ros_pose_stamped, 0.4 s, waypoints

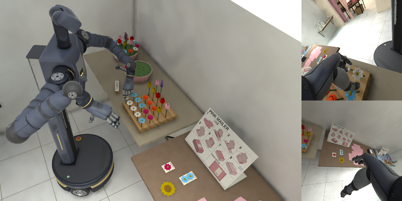R 330 -461 496, 0 0 -100, 100 0 0, 96, tips 15 -12 123, 21 106 124, 4 106 125, -13 107 122, -28 104 102. L 379 143 98, 0 0 -100, 17 98 0, 42, tips 15 -8 125, 15 -85 126, 6 -44 74, -10 -40 66, -21 -39 60. Base. Camera 486 -1147 1321, 4 71 -70, 100 0 7
right_pose: {position: {x: 0.3296, y: -0.4607, z: 0.4961}, orientation: {x: -0.707, y: -0.707, z: 0.000, w: 0.000}}
right_gripper: {position: 0.0960}
right_thumb: {thumb_x: 0.0150, thumb_y: -0.0121, thumb_z: 0.1231}
right_index: {index_x: 0.0211, index_y: 0.1057, index_z: 0.1242}
right_middle: {middle_x: 0.0040, middle_y: 0.1063, middle_z: 0.1253}
right_ring: {ring_x: -0.0125, ring_y: 0.1067, ring_z: 0.1216}
right_little: {little_x: -0.0281, little_y: 0.1044, little_z: 0.1022}
left_pose: {position: {x: 0.3793, y: 0.1432, z: 0.0983}, orientation: {x: -0.088, y: -0.996, z: -0.001, w: 0.001}}
left_gripper: {position: 0.0415}
left_thumb: {thumb_x: 0.0149, thumb_y: -0.0080, thumb_z: 0.1248}
left_index: {index_x: 0.0152, index_y: -0.0853, index_z: 0.1255}
left_middle: {middle_x: 0.0062, middle_y: -0.0438, middle_z: 0.0739}
left_ring: {ring_x: -0.0099, ring_y: -0.0400, ring_z: 0.0662}
left_little: {little_x: -0.0210, little_y: -0.0393, little_z: 0.0595}
base: {forward: 0.0000, left: 0.0000, turn_left: 0.000}

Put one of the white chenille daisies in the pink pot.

right_pose: {position: {x: 0.3289, y: -0.4600, z: 0.4965}, orientation: {x: -0.707, y: -0.707, z: 0.000, w: 0.000}}
right_thumb: {thumb_x: 0.0149, thumb_y: -0.0120, thumb_z: 0.1231}
left_pose: {position: {x: 0.3782, y: 0.1437, z: 0.0866}, orientation: {x: -0.086, y: -0.996, z: -0.001, w: -0.001}}
left_gripper: {position: 0.0410}
left_thumb: {thumb_x: 0.0149, thumb_y: -0.0081, thumb_z: 0.1248}
left_index: {index_x: 0.0152, index_y: -0.0855, index_z: 0.1255}
left_middle: {middle_x: 0.0062, middle_y: -0.0436, middle_z: 0.0735}
left_ring: {ring_x: -0.0100, ring_y: -0.0399, ring_z: 0.0661}
left_little: {little_x: -0.0215, little_y: -0.0392, little_z: 0.0592}
